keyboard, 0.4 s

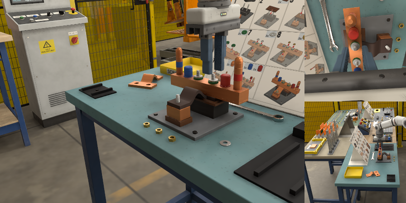R 120 154 578, 0 100 -1, -79 0 -61, 27. Base. Camera 1120, -2 36 93, 100 6 0

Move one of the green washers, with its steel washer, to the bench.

> f16
